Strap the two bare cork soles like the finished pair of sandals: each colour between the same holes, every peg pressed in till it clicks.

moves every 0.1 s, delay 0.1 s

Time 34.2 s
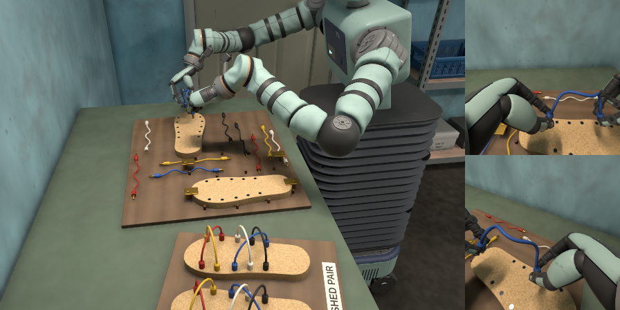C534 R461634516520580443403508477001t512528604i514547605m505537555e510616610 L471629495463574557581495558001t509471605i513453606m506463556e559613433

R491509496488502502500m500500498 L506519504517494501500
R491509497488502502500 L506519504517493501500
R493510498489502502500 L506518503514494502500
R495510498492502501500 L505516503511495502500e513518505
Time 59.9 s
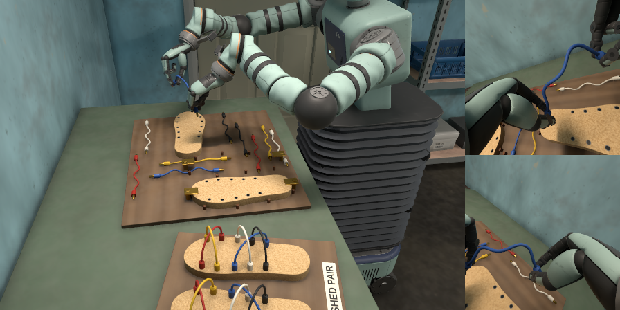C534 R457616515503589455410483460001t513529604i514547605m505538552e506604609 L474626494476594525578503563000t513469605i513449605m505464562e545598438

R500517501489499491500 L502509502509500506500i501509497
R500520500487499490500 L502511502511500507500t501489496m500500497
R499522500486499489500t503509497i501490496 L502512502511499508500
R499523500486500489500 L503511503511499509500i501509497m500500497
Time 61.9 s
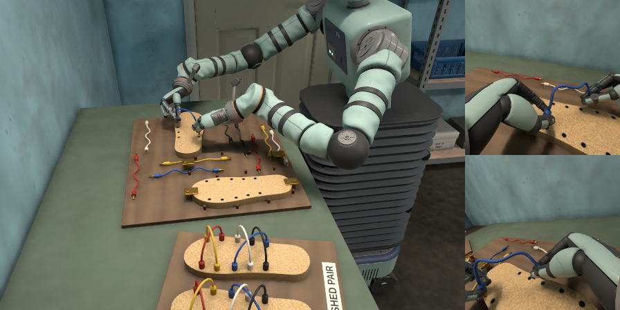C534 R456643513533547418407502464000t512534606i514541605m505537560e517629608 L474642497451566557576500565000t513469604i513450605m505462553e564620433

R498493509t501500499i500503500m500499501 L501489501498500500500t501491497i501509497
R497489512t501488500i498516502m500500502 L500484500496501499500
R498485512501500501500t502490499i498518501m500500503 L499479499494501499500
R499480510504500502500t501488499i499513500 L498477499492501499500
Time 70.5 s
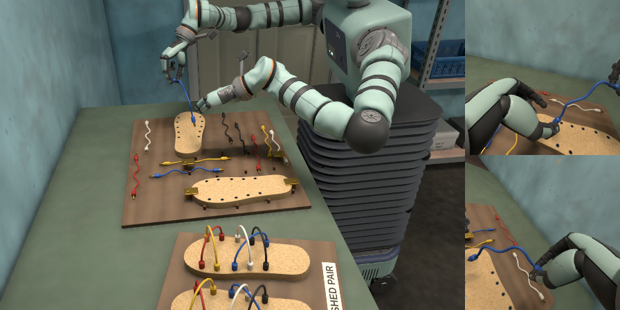C534 R457614515502597477417489446001t514530604i514549605m506537554e505594603 L480621489451564559574495567017t513482604i513439605m505464562e569604425

Rt501508498m500501499
hold
Ri501492498
Rt501508497m500500499
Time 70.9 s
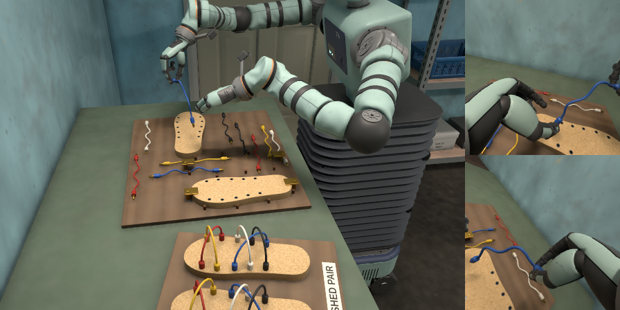C534 R456614515502597477417489446001t514530604i513549605m506538553e505594603 L480622489451564559574495567017t513482604i513439605m505464562e570604425

Ri501491497
hold
Rt501509497
hold
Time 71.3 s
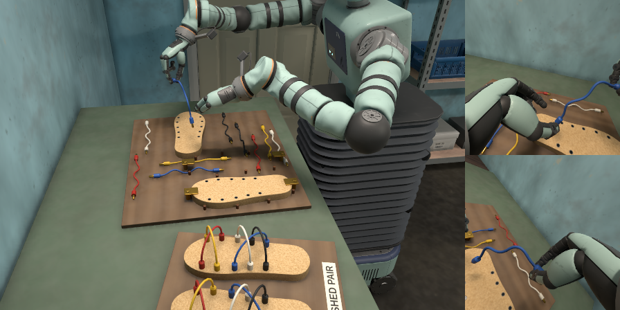C534 R456614515502597477417489446000t514531604i513548605m506538553e505594603 L480622489451564559574495567017t513482604i513439605m505464562e569604425

Rt500509497i502491497
Ri501495498
Rt499501500i500499500
Rm500500501
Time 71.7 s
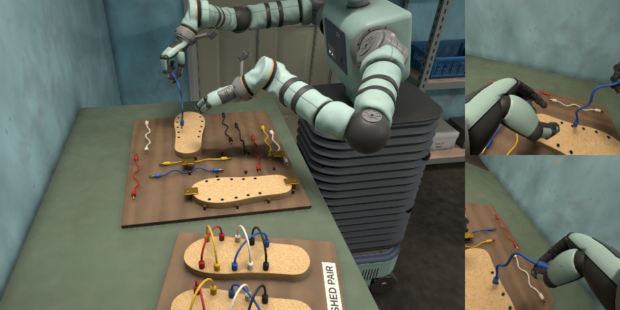C534 R456614515502597477417489446000t514535603i514544604m506538553e505594603 L480622489451564559574495567017t513482604i513439605m505464562e569604425

hold
Rm500500502
hold
Ri501497499
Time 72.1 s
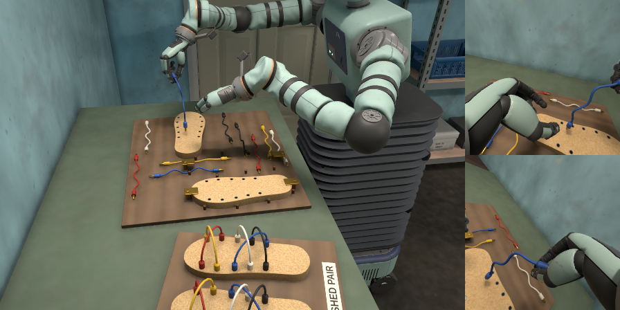C534 R456614515502597477417489446000t513534603i514545604m506538554e505594603 L480622489451564559574495567017t513482604i513439605m505464562e569604425

hold
hold
Ri500498499
Rt500503499
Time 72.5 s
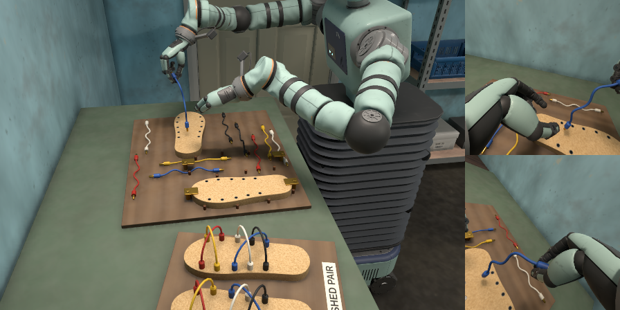C534 R456614515502597477417489446000t513534603i514544604m506538554e505594603 L480622489451564559574495567017t513482604i513439605m505464562e569604425

hold
hold
hold
hold
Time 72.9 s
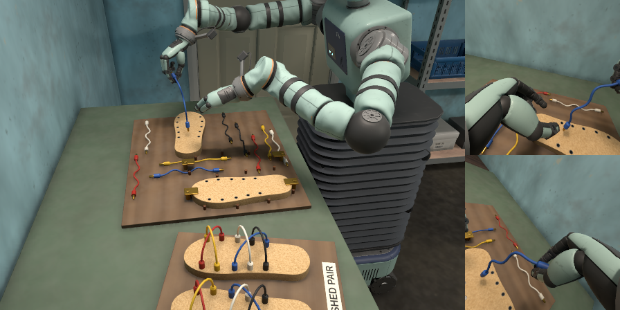C534 R456614515502597477417489446000t513534603i514544604m506538554e505594603 L480622489451564559574495567017t513482604i513439605m505464562e569604425

hold
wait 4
L498501503498500499500
L495505506495501499500t500499500i500502500
Rt500502500 L490511509492501498500t500497500i500503500
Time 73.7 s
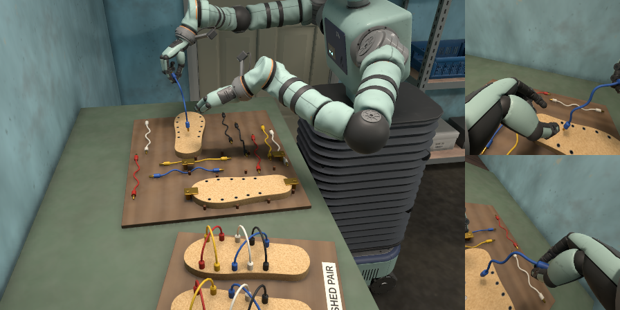C534 R457614515502597477417489446000t513534603i514544604m506538554e505594603 L479623489452566558574496567017t513482604i513439605m505464562e567605426

Rm500499501 L486516512490501497500t500499500i500501500
L484518514488501496500t500497500i500502500
Rt500502499 L484518515488500496500t500501500i499500500
L486518514490500497500
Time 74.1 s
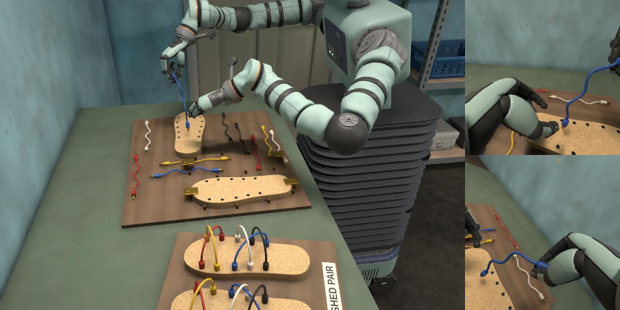C534 R456614515502597477417489446000t513534604i514545604m506537555e505594603 L472631494457577547575502566014t513479604i513441605m505464562e556611434

R501498501 L488517512492500498500t500501500
Rt500503499i500497499 L491514510
Rt500505499i501495499m500500499 L494511507t500498500i500502500
Rt500505498m500501498 L497506504t500495500i500505500
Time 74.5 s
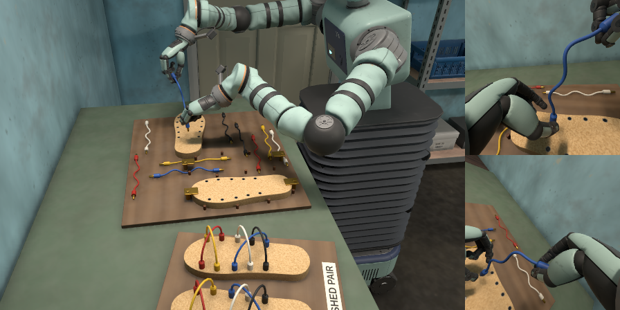C534 R456614515502597477417489446000t513534603i514544604m506537555e505594603 L467639498459582540576506565015t513480604i513441605m505464562e551615440

Ri501495498 L500501503
Rt500504499i500496499 L501499502t500496500i500505500
Rt500502499i500498499 Lt500496500i501505500
Rm500499501 L501498501499500500500i501505500
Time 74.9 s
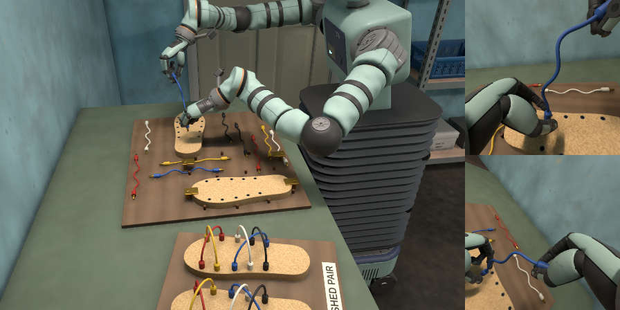C534 R456614515502597477417489446000t513534603i514544605m506538553e505594603 L466640499459582540576506565008t513475604i513446605m505464562e550616440

Rt500503499 Lt499496500i500505500
Rm500499502 Lt499496500i500505500
Lt500496500i500505500
R503499501 L503499500502500501500t501497499i501504499
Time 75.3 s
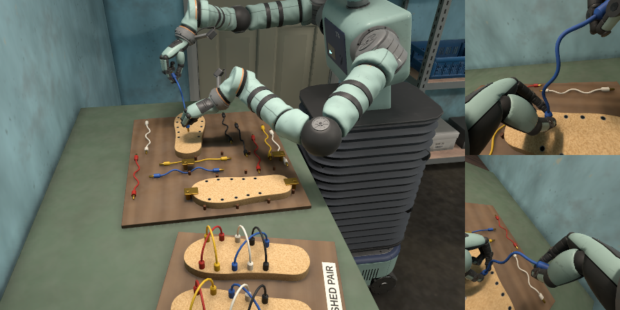C534 R456614515502597477417489446000t513534603i514544604m506537555e505594603 L466640499459582539576507565002t512472605i513451606m505463562e550616440

R506499500t500504499i500496499 L505500499503500501500t501493498i501508497m500500498
R509500500t501505498i501495498m500501499 L508500498504500502500t501488496i502512495m500500497
R511501499t501506498i501494498 L511501498506500503500
R512501499m500501498 L512502498508500503500t501486496i502512496m500500497
